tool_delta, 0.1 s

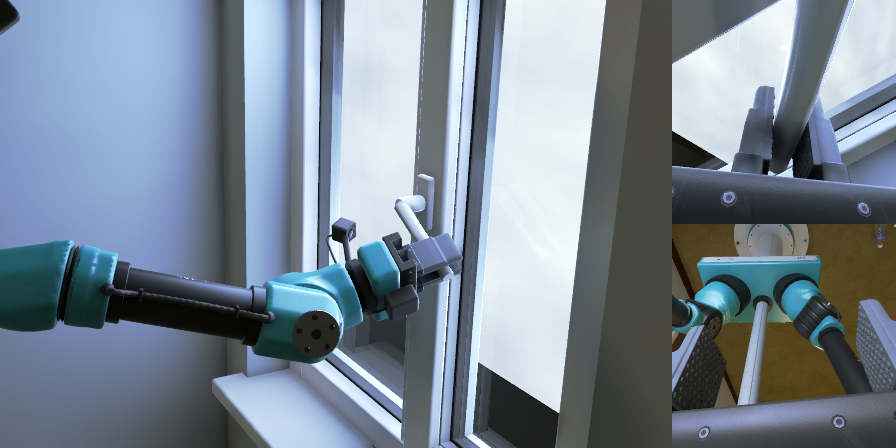R -279 117 427, 0 100 0, 59 0 -81, 94. L 138 316 934, 92 -30 25, -9 -79 -61, 17. Camera 1591, 1 29 96, 100 -2 0

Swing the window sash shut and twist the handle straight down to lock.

R501500500 L505469492503490534484
